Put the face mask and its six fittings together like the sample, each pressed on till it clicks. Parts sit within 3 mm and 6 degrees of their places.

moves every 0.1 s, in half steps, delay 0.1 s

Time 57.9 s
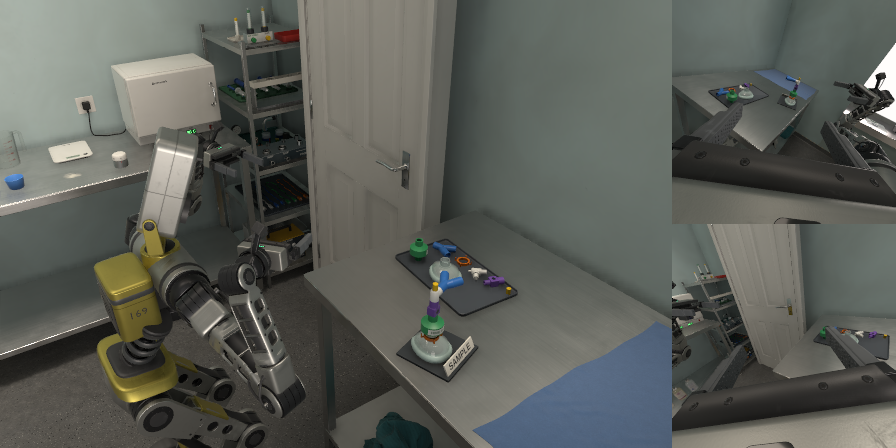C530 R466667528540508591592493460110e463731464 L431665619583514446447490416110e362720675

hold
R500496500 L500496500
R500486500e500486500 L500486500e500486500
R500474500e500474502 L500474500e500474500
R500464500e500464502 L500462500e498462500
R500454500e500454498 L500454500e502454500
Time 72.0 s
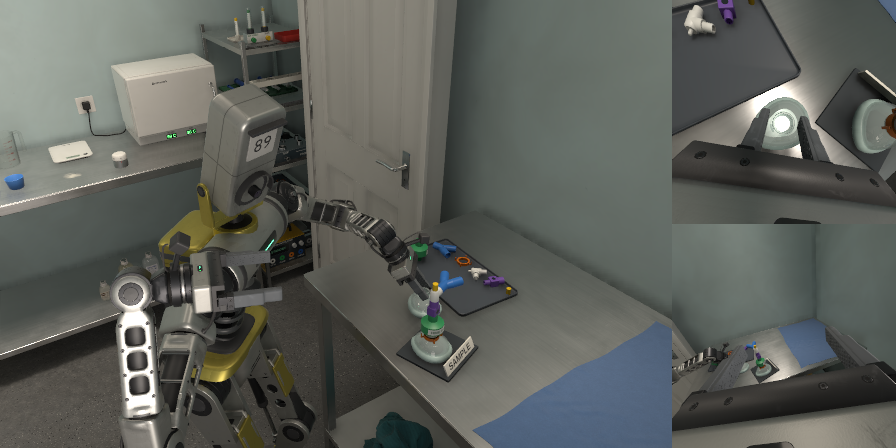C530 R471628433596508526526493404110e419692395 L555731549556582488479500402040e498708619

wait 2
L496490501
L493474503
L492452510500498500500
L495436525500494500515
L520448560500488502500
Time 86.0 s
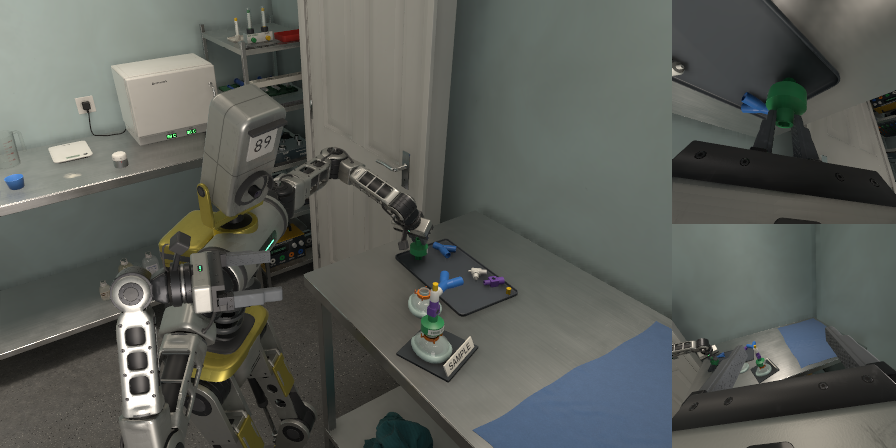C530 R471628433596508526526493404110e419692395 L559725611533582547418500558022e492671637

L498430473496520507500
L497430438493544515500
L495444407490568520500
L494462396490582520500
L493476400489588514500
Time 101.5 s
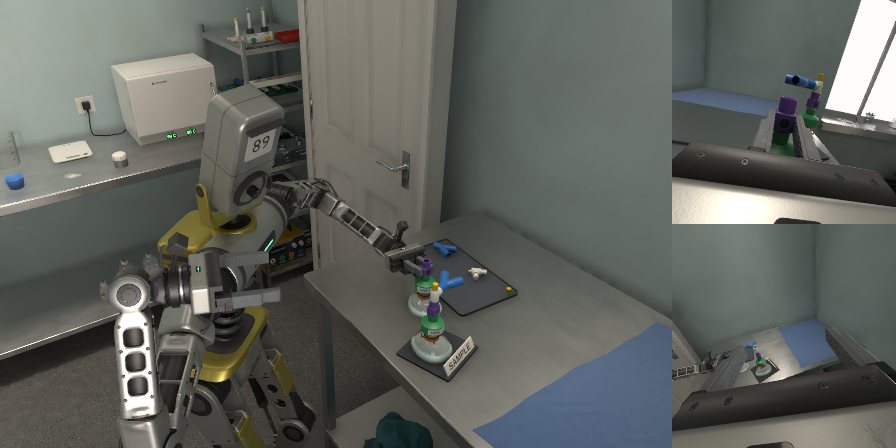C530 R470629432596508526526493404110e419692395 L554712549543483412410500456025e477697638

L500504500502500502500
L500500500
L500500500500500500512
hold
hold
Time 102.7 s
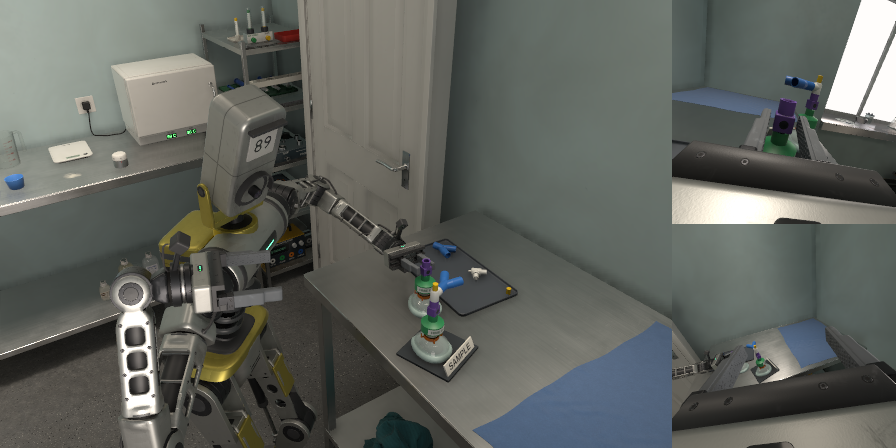C530 R471628433596508526526493404110e419692395 L553710551543483412410499456037e475690641

L518468561489486494500e497452514
L553482575481472492500
L584506577483458504500
L600528567489450524500
L596540549507452544500e484546488
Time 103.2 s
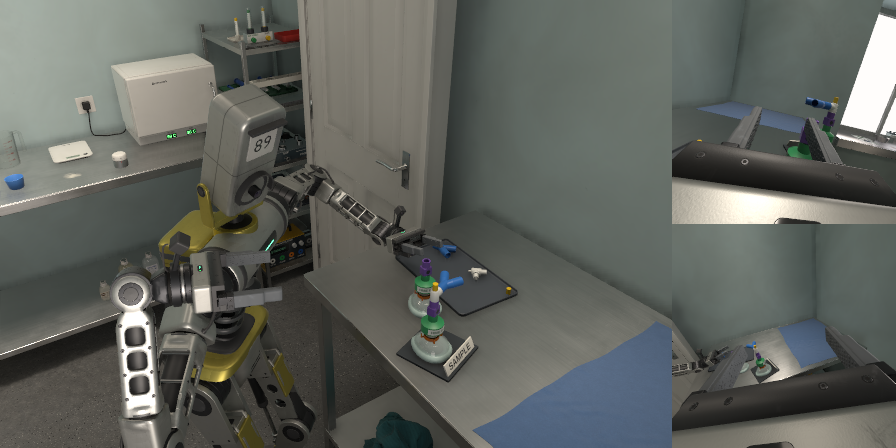C530 R471628433596508526526493404110e419692395 L562705567559474423420496440061e473689642

L583546540524458560500
L565548532535464565500
L553546528539468564500e532496493
L546540526537472557500e551486491
L541534529535476548500e559490484
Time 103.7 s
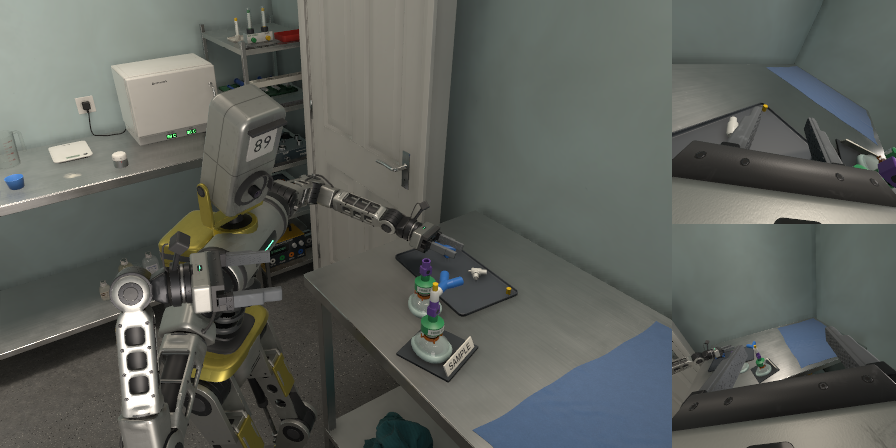C530 R471628433596508526526493404110e419692395 L584718579584531455459482411061e478693639

L535536528534480542500
L532536523533482538500
L529534518528484533500
L520526512520488523500
L511518506512492513500
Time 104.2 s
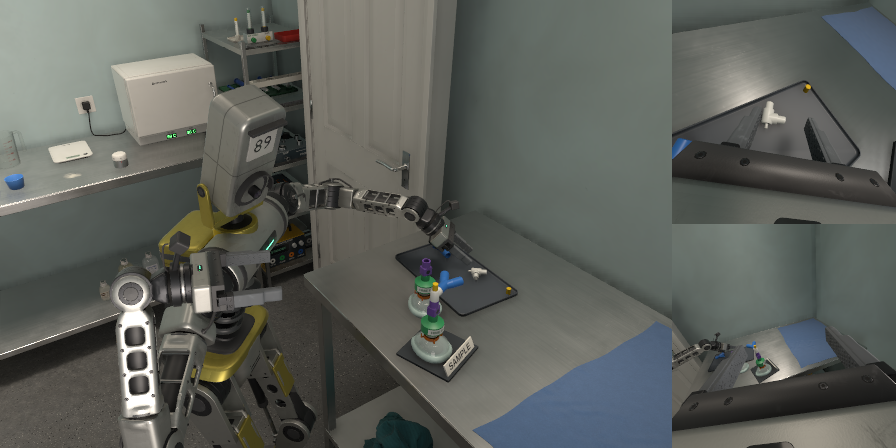C530 R471628433596508525526493404110e419692395 L593727585571568482479497402061e493698630

hold
L502502500502500500500
hold
L500500500500500500500
hold
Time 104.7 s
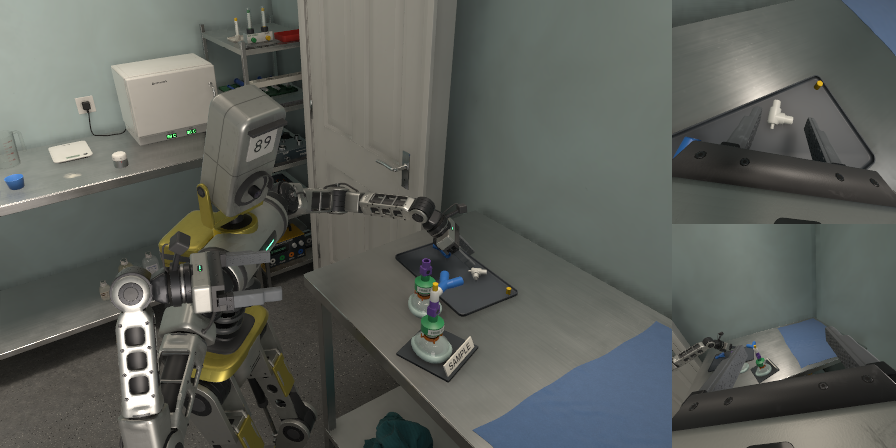C530 R471628433596508526526493404110e419692395 L594729585569571486481500402061e494699629

hold
L502508500
L506518499
L513534499
L517544497500498500500
L517544497
L515536497
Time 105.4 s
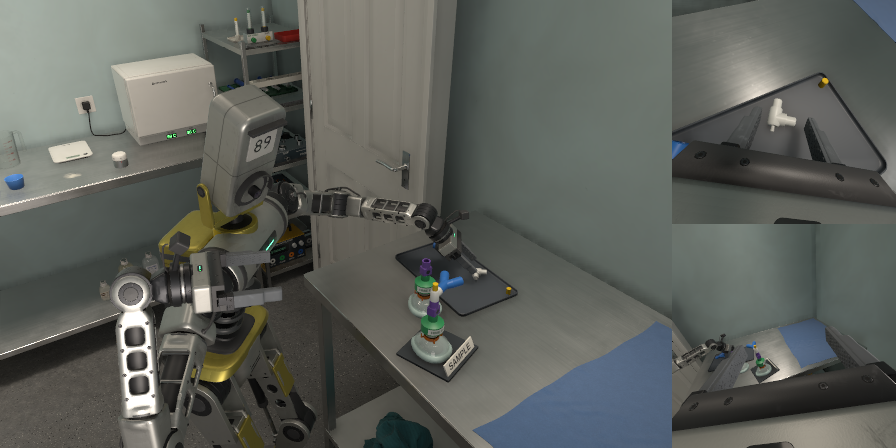C530 R471628433596508526526493404110e419692395 L597737585569571487482500402061e495703625

L511524498
L504516499
L502508500
hold
hold
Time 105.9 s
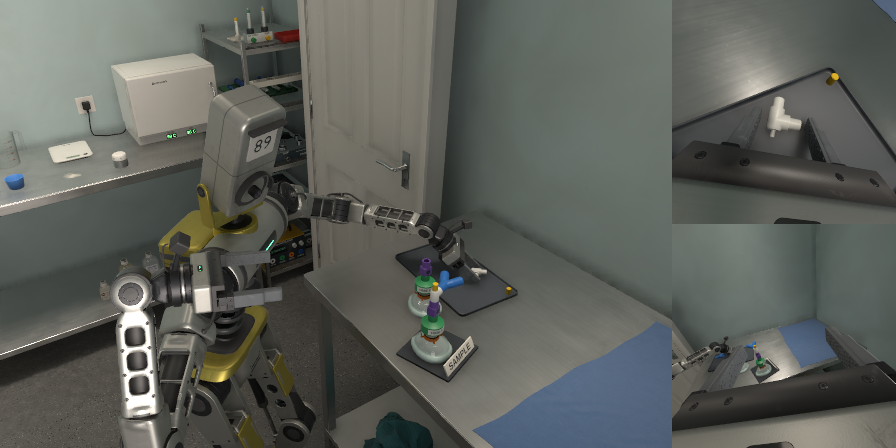C530 R471628433596508526526493404110e419692395 L599742585569571487482500402061e496705624

L500498500500500500460
L500498500500500500460
L500500500500500500460
L500500500500500500490
L500500500500500500490
L500500500500500500490
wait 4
L500488500
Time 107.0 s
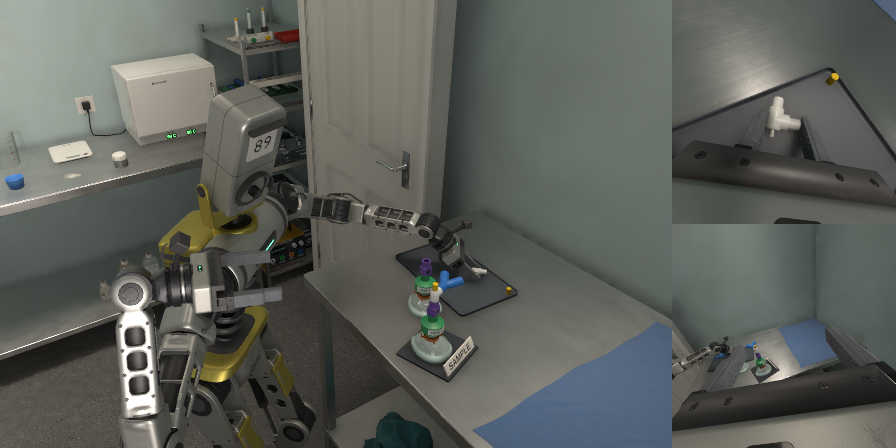C530 R471628433596508526526493404110e419692395 L599741585569571487482500402043e496705624

L498472500498500500500
L495446495491494502500
L488426489482488506500
L469414475462476514500e501488506
L451412463442462522500
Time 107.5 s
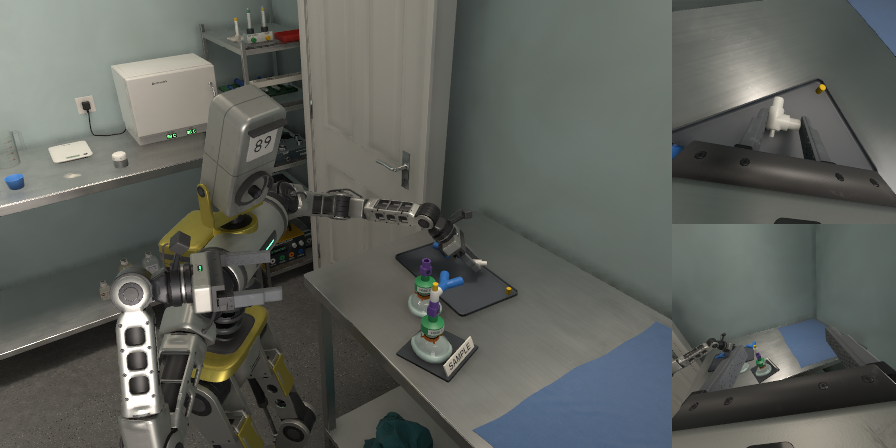C530 R471628433596508526526493404110e419692395 L597728583568572484488489401043e496701626

L446426456434454529500
L448440458434452533500
L452450459433452535500
L453456461435452537500
L453460463438450542500
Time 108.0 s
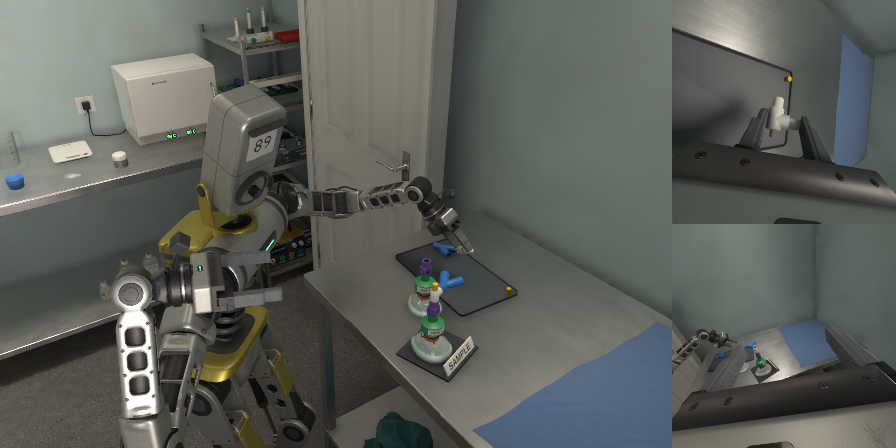C530 R471628433596508526526493404110e419692395 L583710572558574467538439430043e497702625

L455462464439450546500
L455460464440450549500
L455460464444450551500
L453462463447452554500e518516471
L449462460449452557500
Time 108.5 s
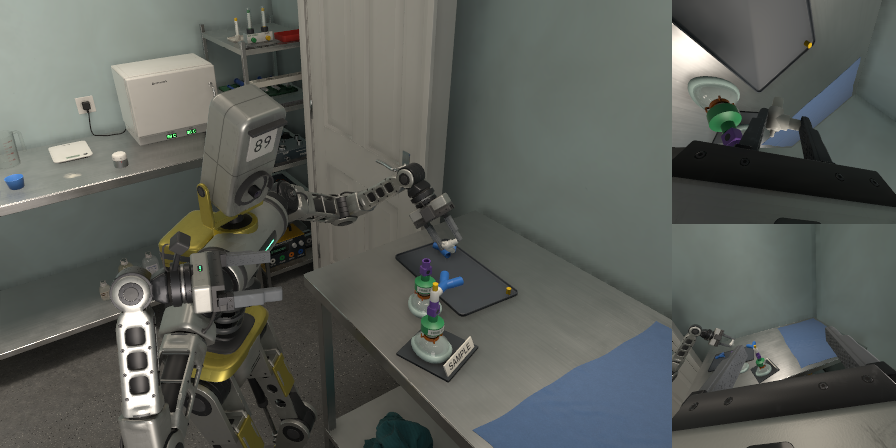C530 R471628433596508526526493404110e419692395 L571700563546574451581442488043e499705621

L446464458453452557500
L446470458457456556500
L458492468468466544500
L476512480479478530500
L490518492490490516500
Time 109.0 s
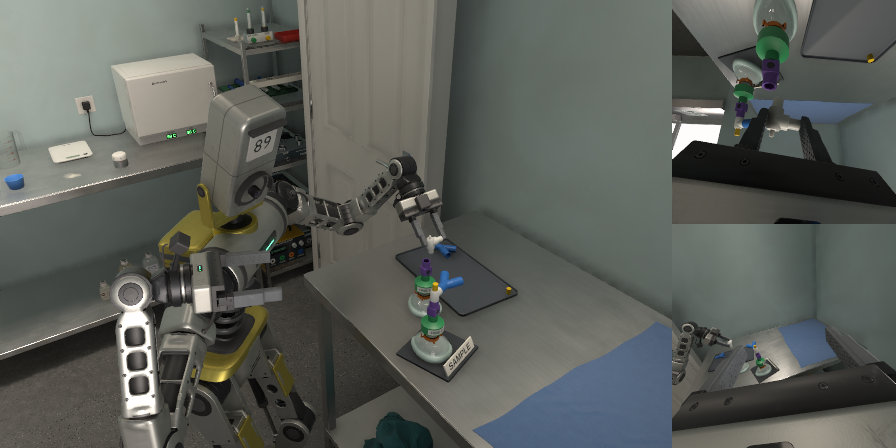C530 R471628433596508526526493404110e419692395 L557693552533571437591495541043e501710614

L497514497
hold
hold
hold
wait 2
L500506500
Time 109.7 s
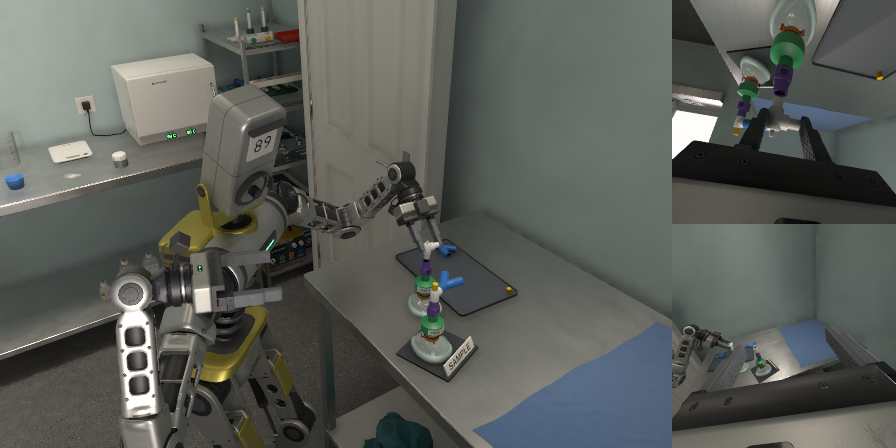C530 R471628433596508526526493404110e419692395 L556696551531571436590500544043e501711614

L502510500500500502500
L502516500
L500520500
L498522500
L498520500
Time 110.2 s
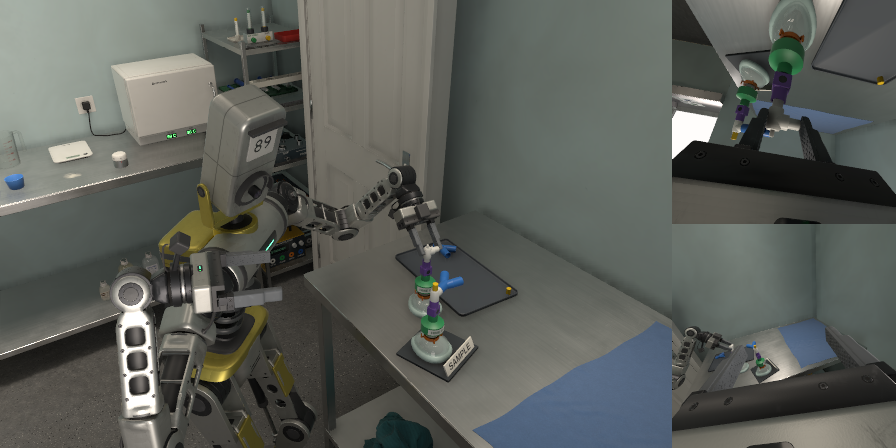C530 R471628433596508526526493404110e419692395 L556700551530571436590501544043e499713614

L500512500
hold
hold
L500502500502500500512
hold
hold
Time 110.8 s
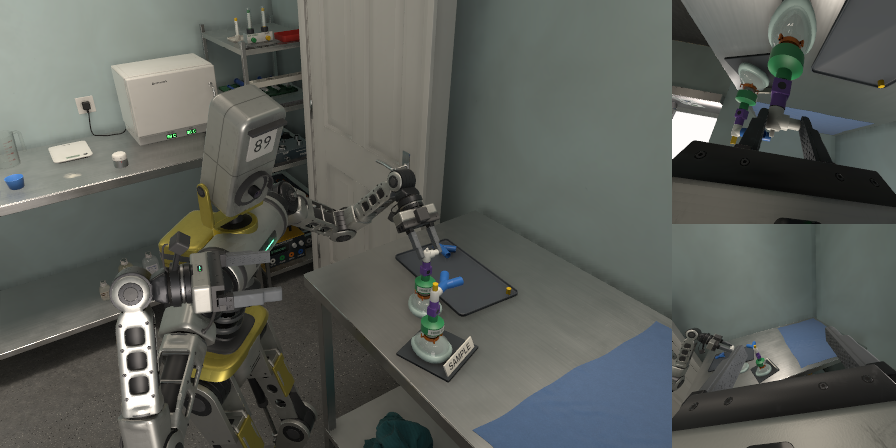C530 R471628433596508526526493404110e419692395 L556702551530571436590501544049e497714614

hold
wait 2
R509512498507502506460 L499488504
R519530496517502514460 L496476509
R537558492529504525460 L493456521502500498500
R552582487541510536469 L496444536507496495483e508452537
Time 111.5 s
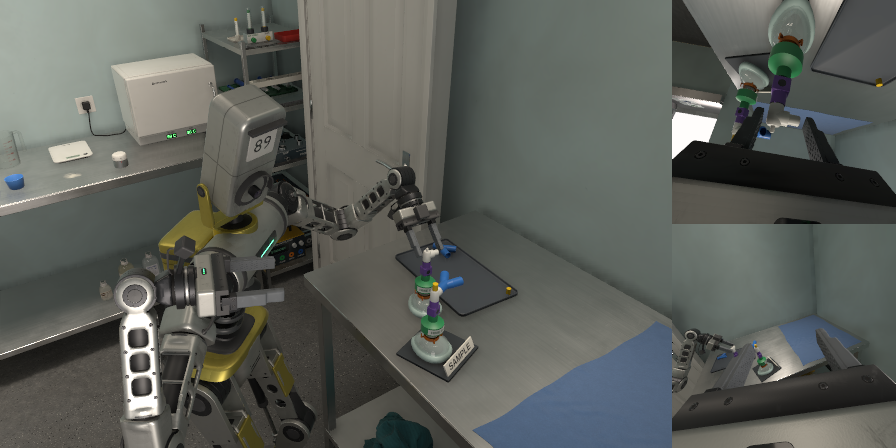C530 R474633432596513525525504403070e419696397 L556698553530571437590500544055e499711616

R561598484552516546500 L515466573519484486500e486448556
R563602485558520551500 L532500607534474477500e463462558
R561600484560526552500 L546528620542464474500e453480549
R559598482560534554500 L550546619545456481500e457486540
R557598482558538553500 L547558616541456499500e474482527
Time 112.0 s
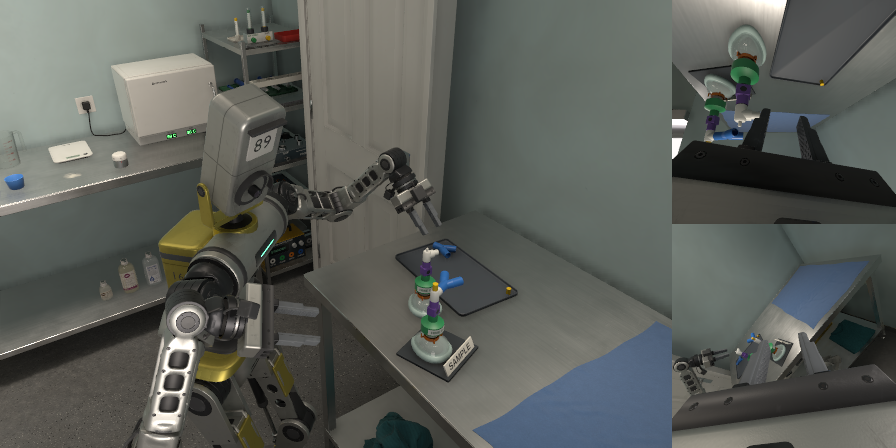C530 R490659428588542523494556418040e414700399 L563696577554578467576473559038e491702629

R559598484555542551500 L543564614535458518500
R561600484551546550500 L538572610528464539500
R559598484545546547500 L529572602521474556500
R546576487532536533500 L520556578513484552500
R532550493518524520500 L511540552508494541500
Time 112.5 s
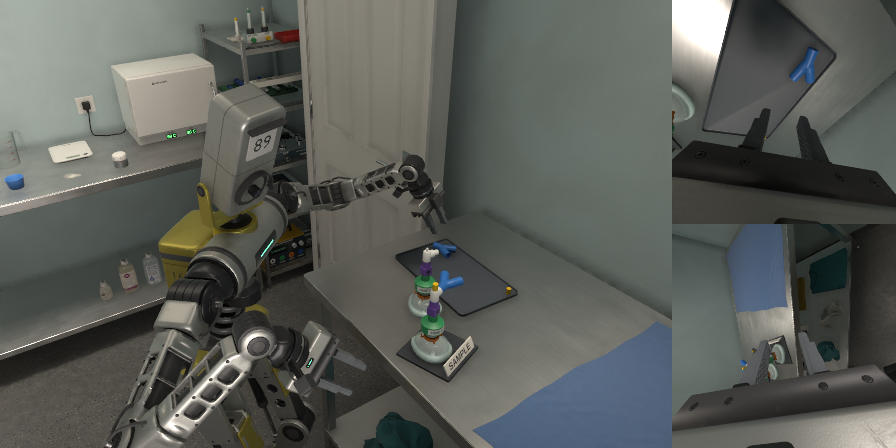C530 R506686424569570518439570463040e410686395 L573714606531595505565475572038e498694628

R526538495511518515500e503436488 L508532539507498534500e537480479
R524536493509516514500e516468491 L508532539505498532500e534472483
R526526520504506509500 L511536543507498532500e538478473
R529510574492486498500 L513542546507500534500
R529498611481472492500 L510542539506502530500
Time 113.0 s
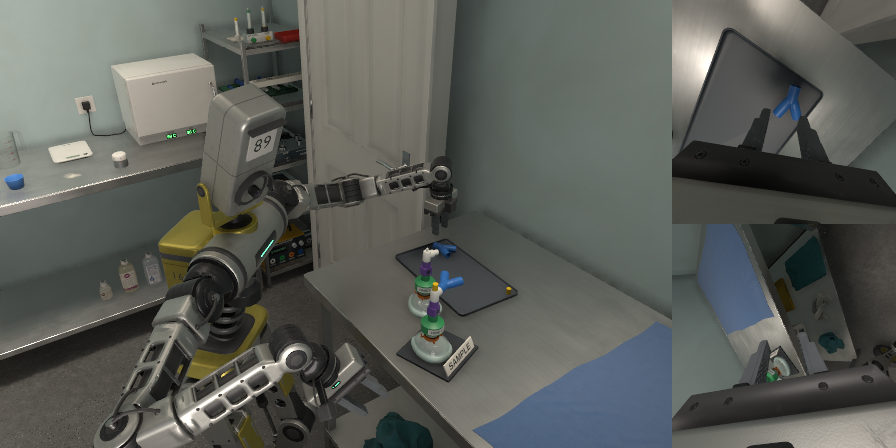C530 R513695427563576516428565475040e421685393 L575723618499599511568493573038e509689621

R528492618478468489500 L503532525506502522500
R528492618476466487500 L499520512504500511500
R528494617474462486500e612518532
R530494619472460486500e610504538
R528492618471460483500
